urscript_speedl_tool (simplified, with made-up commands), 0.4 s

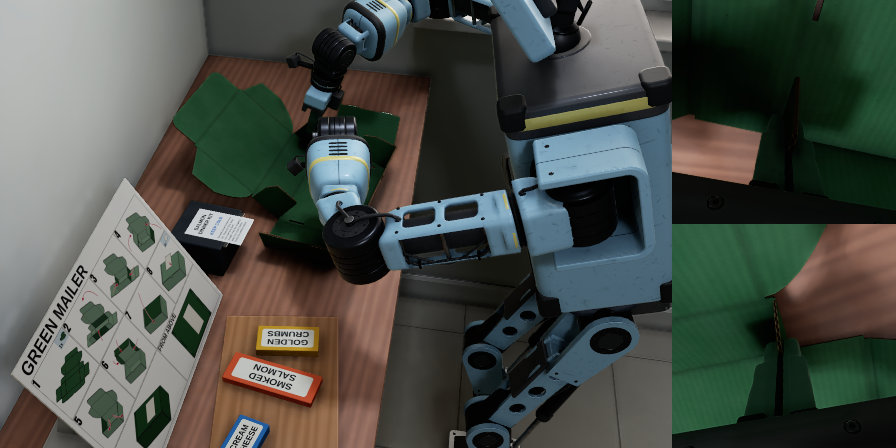R -36 1067 1509, -22 97 6, 31 1 95, 2. L 24 1099 1233, 3 100 -1, 31 0 95, 2. Base. Camera 1982, 1 67 74, 100 -2 0

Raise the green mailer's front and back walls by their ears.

right: speedl(in_tool([-0.066, 0.002, -0.011, 0.00, 0.89, -0.01]), a=5)
right: rq_move(254)
left: speedl(in_tool([0.029, 0.001, 0.024, 0.00, -0.73, 0.00]), a=5)
left: rq_move(255)
set_base([0.000, 0.000, 0.000])
